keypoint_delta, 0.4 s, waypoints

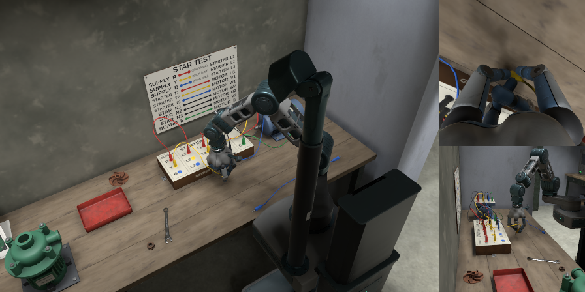R -62 1192 1136, 7 100 2, -97 7 -24, 0, tips 0 -17 157, 24 0 161, 0 -24 98, 2 0 145. Base. Camera 2006, -4 67 74, 100 7 0

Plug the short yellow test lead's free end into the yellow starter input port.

R503482496494500505494499510t500500500i482500492m500500500r507500495 B500500500
